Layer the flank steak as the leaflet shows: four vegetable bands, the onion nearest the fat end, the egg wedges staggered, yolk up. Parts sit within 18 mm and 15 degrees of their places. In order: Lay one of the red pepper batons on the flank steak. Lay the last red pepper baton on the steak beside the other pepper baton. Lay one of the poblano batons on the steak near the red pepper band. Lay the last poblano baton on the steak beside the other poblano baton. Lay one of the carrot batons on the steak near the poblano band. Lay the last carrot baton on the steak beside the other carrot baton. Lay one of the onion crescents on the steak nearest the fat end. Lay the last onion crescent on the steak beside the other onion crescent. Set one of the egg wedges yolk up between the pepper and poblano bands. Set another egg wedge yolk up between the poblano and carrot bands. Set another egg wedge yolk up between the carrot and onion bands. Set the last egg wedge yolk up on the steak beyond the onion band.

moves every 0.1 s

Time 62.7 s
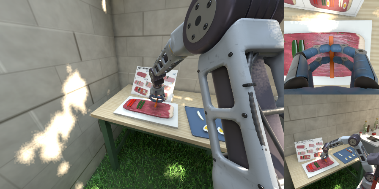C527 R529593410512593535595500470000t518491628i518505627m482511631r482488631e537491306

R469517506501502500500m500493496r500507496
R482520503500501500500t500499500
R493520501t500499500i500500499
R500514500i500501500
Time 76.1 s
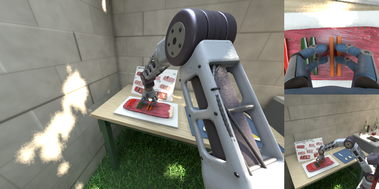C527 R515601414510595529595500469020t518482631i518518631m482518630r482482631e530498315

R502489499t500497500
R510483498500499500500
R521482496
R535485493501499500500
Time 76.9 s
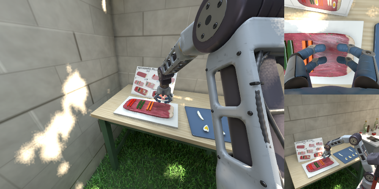C527 R543593408509595531596501472025t518479631i518520631m482520631r482480631e542491306

R552499488501498499500
R552500489501497499500
R551499489501497500500
R551500489501498500500
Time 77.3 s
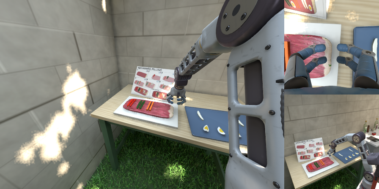C527 R564593403507594533597501476025t518479631i518520631m482520631r482480631e551488301

R551500489501498499500
R551500489501498499500
R551500488501498499500
R552500488501498500500
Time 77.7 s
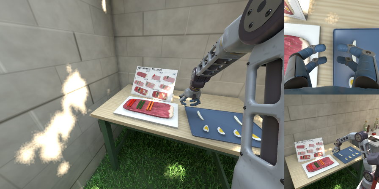C527 R586593398507593535598500479025t518479631i518520631m482520631r482480631e559487298

R551502489501498500500
R545506491501498499500
R536509492500498499500
R524514495
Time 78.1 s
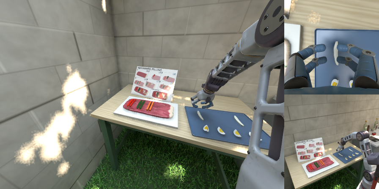C527 R604596395506593536598500482025t518479631i518520631m482520631r482480631e567488298

R513517497500499500500
R505515499
R502509499
R500505500
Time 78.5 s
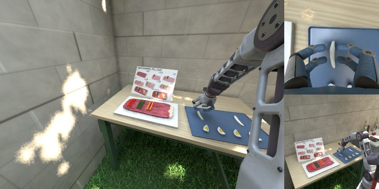C527 R606601394506593536599500483025t518479631i518520631m482520631r482480631e570490300

hold
hold
hold
R500508500
R500517500
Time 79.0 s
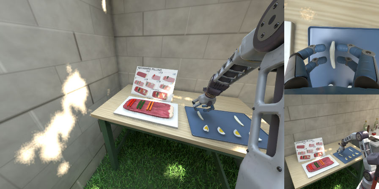C527 R606602394506593536599500483025t518479631i518520631m482520631r482480631e570491301

R500521500500499500500
R500518500
R500513500
R500507500
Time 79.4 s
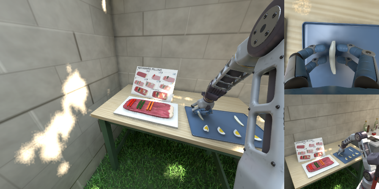C527 R606610394506593536599500484025t518479631i518520631m482520631r482480631e572493304

R500503500
hold
hold
hold
Rt500505500i500496500m500497500r500503500
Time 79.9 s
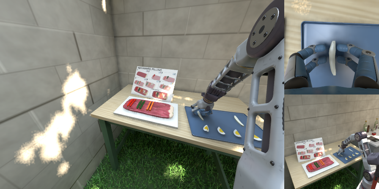C527 R606611394506593536599500484025t518479631i518520631m482520631r482480631e572494305

R500501500t500507500i500495500m500495500r500505500
Ri500495500m500495500r500505500
R500501500t500503500i500495500m500495500r500505500
R500501500t500502500i500495500m500495500r500505500
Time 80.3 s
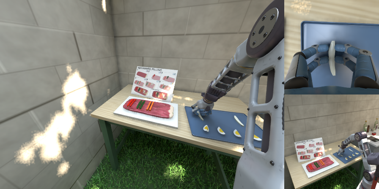C527 R606611394506593536599500484012t518486631i518514631m482514631r482485631e572494305

R500502500t500502500i500496500m500496500r500505500
Rt500499499i500499499m500499499r500502499
Rt500500498i500497497m500495497r500505497
Rt500502497i500494496m500492495r500508495
Rt500504498i500494497m500491496
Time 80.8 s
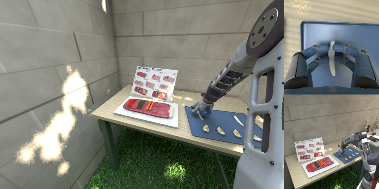C527 R606611395506593536599500484006t518488629i518509628m482514631r482486631e572494305

R500500500r500509495
Rt500501500m500491496r500509496
R500497500
R500493500
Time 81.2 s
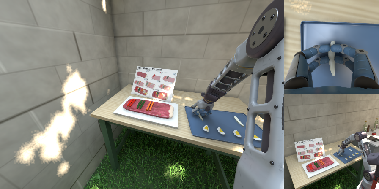C527 R606611394506593536599500484000t518490628i518506627m482514631r482486631e572494305

R500485500m500491495
R500479500
R500480500
R500486500
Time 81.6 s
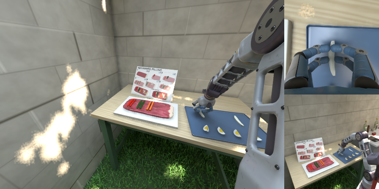C527 R606604394506593536599500484000t518490628i518505627m482514631r482486631e571491302

R500493500
R500497500
hold
hold
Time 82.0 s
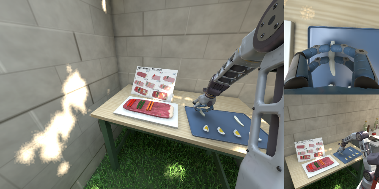C527 R606602394506593536599500484000t518490628i518505627m482514631r482486631e570491301

R493496501501501500500
R486492503
R476487504500502499500
R469485506499503500500
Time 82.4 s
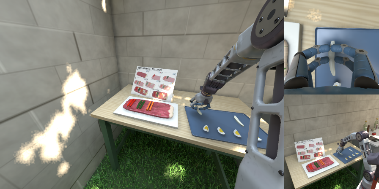C527 R599598396507593536598500481000t518490628i518505627m482514631r482486631e567489299

R460483507500503500500
R456486508500502500500
R452489508500503500500
R451493509500503500500
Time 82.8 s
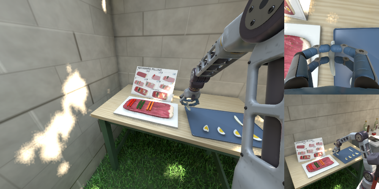C527 R580592399509593536597500477000t518490628i518505627m482514631r482486631e559486297

R450496509500503500500
R451498509500503500500
R451500509500503500500
R451501509500503500500
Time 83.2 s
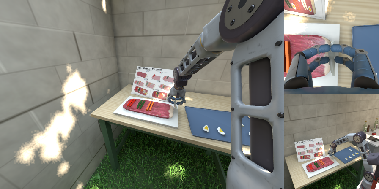C527 R559592403511593536596499473000t518490628i518505627m482514631r482486631e550487298

R452504509500503501500
R455508508500503501500
R464515506
R475520504500502500500
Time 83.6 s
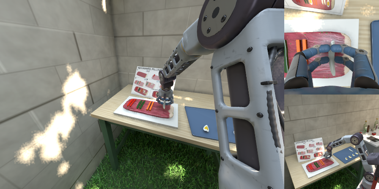C527 R542596406512593535595500469000t518490628i518505627m482514631r482486631e543489303

R488521502
R495518500
R500513500
R500507500
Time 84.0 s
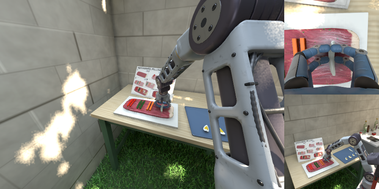C527 R540603406512593535595500468000t518490628i518505627m482514631r482486631e541492307

hold
R500501500
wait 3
Rt500498500i500503501m500494496r500506496
Rt500494502i500509503m500500499r500500499
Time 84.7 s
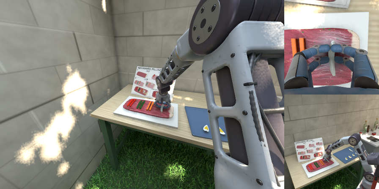C527 R540603406512593535595500468002t518489628i518507627m482514631r482486631e541492307

Rt500491503i500513504m500505500r500495500
Ri500511503m500506500r500494500
hold
hold
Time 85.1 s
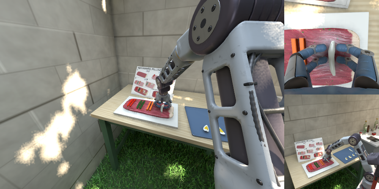C527 R540603406512593535595500468023t518481631i518519631m482520630r482480631e541492307

hold
Ri500501500
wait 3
R500495500t500499500i500501500
R501488499
R508480498
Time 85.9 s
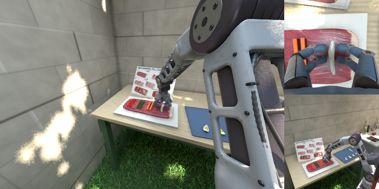C527 R540601406512593535595500468025t518480631i518520631m482520631r482480631e541491306

R517477497
R532481494
R544487491
R551494489
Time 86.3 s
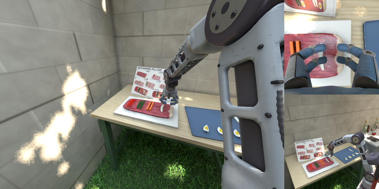C527 R552593403512593535595500468025t518480631i518521631m482520630r482480631e546487300

R552498489
R553500489
R552500489501499500500
R552500489
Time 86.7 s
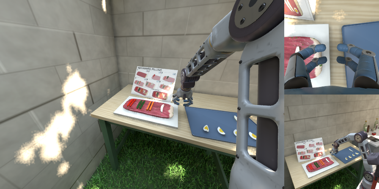C527 R574593399511593536595500469025t518480631i518521631m482520630r482480631e555486297

R552500489
R552500489
R552500489500499499500
R552500489
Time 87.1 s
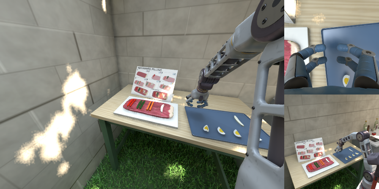C527 R596593394511593536595500470025t518480631i518521631m482520630r482480631e563486295

R553500490
R553500490
R552500489500499500500
R552500489
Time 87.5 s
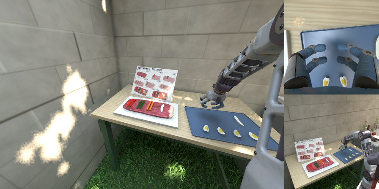C527 R619593390511592536596500471025t518480631i518521631m482520630r482480631e572488295

R552500489
R552501489
R552500489501500499500
R553501489
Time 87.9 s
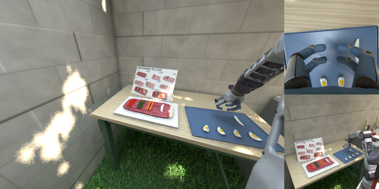C527 R641593385511592537596500471025t518480631i518521631m482520630r482480631e583492296

R551502489
R545506491500499500500
R537509493
R525514495
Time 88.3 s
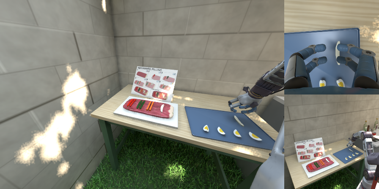C527 R660595381510592537596500473025t518480631i518521631m482520630r482480631e594498297

R514517497
R505515499
R501510499
R500505500
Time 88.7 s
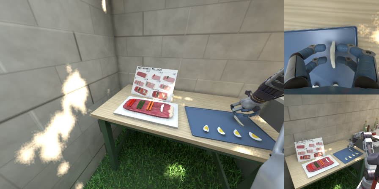C527 R663601380511592537596500473025t518480631i518521631m482520630r482480631e597500298

hold
hold
hold
R500508500
R500516500
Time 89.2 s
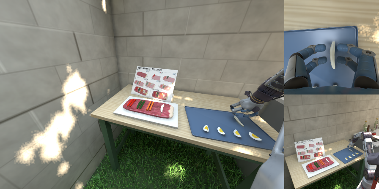C527 R664602381511592537596500472025t518480631i518521631m482520630r482480631e597501299

R500520500
R501517500
R501513500
R500508500
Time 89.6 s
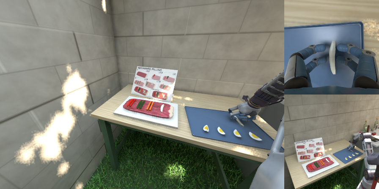C527 R664610381511592537596500473025t518480631i518521631m482520630r482480631e599503301

hold
R500501500500501500500
hold
hold
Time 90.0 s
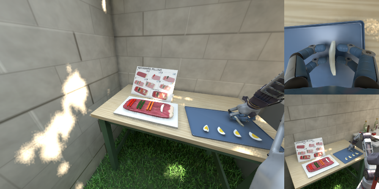C527 R664610381511592537596500472025t518480631i518521631m482520630r482480631e600504301

Rt500502500i500498500m500498500r500502500
R500501500t500506500i500495500m500495500r500505500
Ri500495500
R500502500i500495500m500495500r500505500
Rt500503500i500495500m500495500r500505500
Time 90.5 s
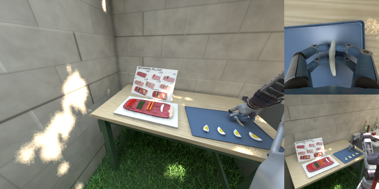C527 R664611381511592537596500472015t518485631i518516631m482515631r482485631e600504301

Ri500495500m500495500r500505500
R500501500t500503500m500499500r500501500
R500502500t500500499i500498499m500497498r500503498
Rt500501497i500496497m500494496r500507496
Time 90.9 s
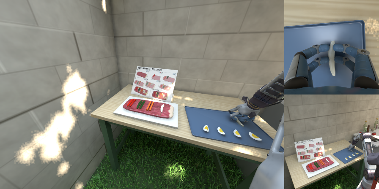C527 R664611381511592537596500472007t518488630i518511630m482514631r482486631e600504301

R500501500t500502497i500494496m500491495r500509495
R500500500
R500499500
R500497500
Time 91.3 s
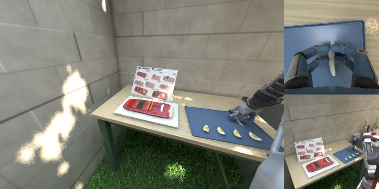C527 R664611381511592537596500472000t518490628i518506627m482514631r482486631e600504301

R500493500
R500486500
R500480500
R500480500
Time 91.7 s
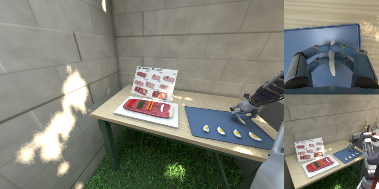C527 R664604380511592537596500472000t518490628i518505627m482514631r482486631e598502299

R500486500
R500493500
hold
R500500500
hold
R499499500
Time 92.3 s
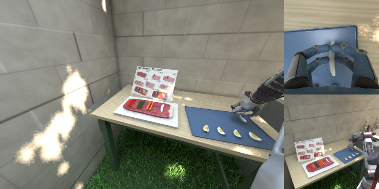C527 R664602380511592537596500472000t518490628i518505627m482514631r482486631e597501299

R493496502
R485491503
R475487505499500500500
R466483508
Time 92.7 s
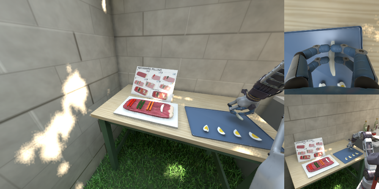C527 R656597382511592537596500472000t518490628i518505627m482514631r482486631e593498298

R457483510499500500500
R452485511499500501500
R448490511498501501500
R447494511
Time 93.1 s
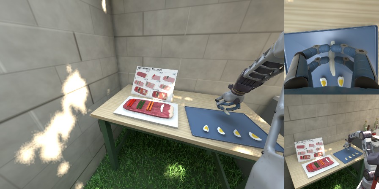C527 R635592386511593535596500471000t518490628i518505627m482514631r482486631e582492296

R447497511498500501500
R447499511
R447501512499500501500
R447500512499501500500
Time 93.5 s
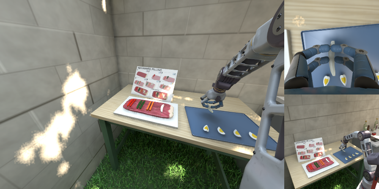C527 R613592391511594533596500470000t518490628i518505627m482514631r482486631e571488296

R447501511498501501500
R446500511498500501500
R447500512498500501500
R447500511
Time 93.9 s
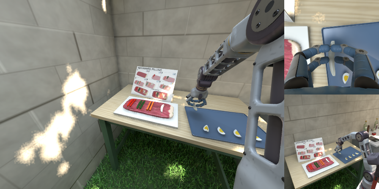C527 R590592396510595530595500469000t518490628i518505627m482514631r482486631e562487297

R447500511499500501500
R447500511499500501500
R447501512498501501500
R447500512
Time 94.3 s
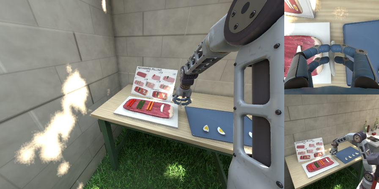C527 R568592401510595528595500468000t518490628i518505627m482514631r482486631e554488300

R447500512
R447500511499500501500
R448503511
R451505511499500500500
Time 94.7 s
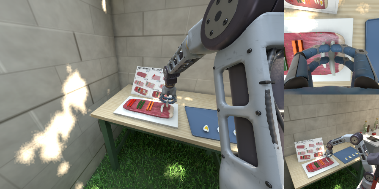C527 R546593405509596527595500468000t518490628i518505627m482514631r482486631e545490304

R459510509
R469516506
R482519504500500501500
R493519502
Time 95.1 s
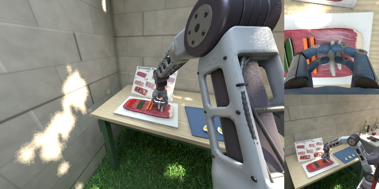C527 R534599408509596526595500468000t518490628i518505627m482514631r482486631e539493309

R499513500
R500507499
R500503500
hold
